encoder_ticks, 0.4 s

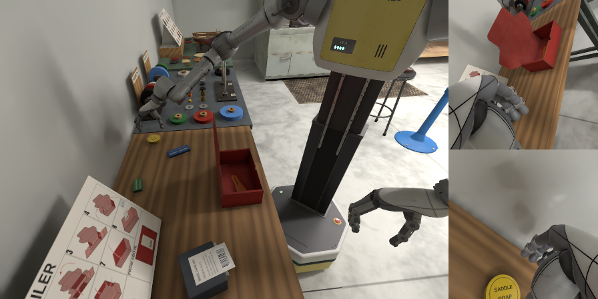R joints -8 60 -14 76 29 -36 61, 447 -756 84, 4 3 -100, 70 -71 1, 90, tips 10 -2 133, 25 104 135, 6 105 135, -11 105 131. L joints 12 37 -15 126 63 -83 -48, 518 218 243, 26 1 -96, -6 100 0, 59, tips 12 -13 134, 25 -88 135, 7 -88 136, -12 -89 131. Torso joints 925. Base. Camera 925 111 715, -59 -48 -65, -62 79 -2
1962,2731,1887,2908,2377,1637,2747,90,10,-2,133,25,104,135,6,105,135,-11,105,131,2188,2470,1882,3480,2768,1100,1502,59,12,-13,134,25,-88,135,7,-88,136,-12,-89,131,925,0,0,2048

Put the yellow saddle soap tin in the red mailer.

1989,2689,1873,2841,2350,1673,2732,91,10,-2,133,25,104,135,6,105,135,-11,105,131,2187,2470,1882,3481,2769,1101,1501,60,12,-13,134,25,-89,135,7,-88,136,-12,-89,131,926,0,0,2048
